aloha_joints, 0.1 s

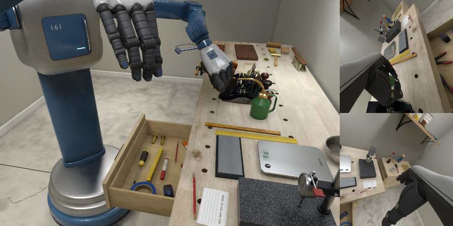R joints 95 17 -64 83 57 -99 56, 838 5 681, 0 0 -100, 100 0 0, 136, tips 21 -15 175, 30 148 177, 6 149 178, -18 150 173, -40 147 146. L joints -1 81 -4 128 46 -64 24, 610 507 367, 10 33 -94, -96 27 -1, 3, tips 25 -48 155, 26 -83 157, 9 -63 95, -14 -59 84, -31 -58 76. Torso joints 416. Camera 1337 -226 873, -71 46 -53, 55 84 0
[-0.023, 1.419, -0.076, 2.237, 0.799, -1.112, 0.418, 0.02, 0.025, -0.048, 0.155, 0.026, -0.083, 0.157, 0.009, -0.063, 0.095, -0.014, -0.059, 0.084, -0.031, -0.058, 0.076, 1.651, 0.293, -1.124, 1.441, 0.993, -1.727, 0.977, 1.00, 0.021, -0.015, 0.175, 0.030, 0.148, 0.177, 0.006, 0.149, 0.178, -0.018, 0.150, 0.173, -0.040, 0.147, 0.146, 0.416]

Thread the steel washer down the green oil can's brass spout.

[0.129, 1.356, -0.196, 2.297, 0.654, -1.245, 0.350, 0.00, 0.025, -0.052, 0.153, 0.026, -0.078, 0.155, 0.009, -0.063, 0.093, -0.014, -0.060, 0.082, -0.030, -0.059, 0.074, 1.650, 0.293, -1.124, 1.442, 0.993, -1.727, 0.977, 1.00, 0.021, -0.015, 0.175, 0.030, 0.148, 0.177, 0.006, 0.149, 0.178, -0.018, 0.150, 0.173, -0.040, 0.147, 0.146, 0.416]
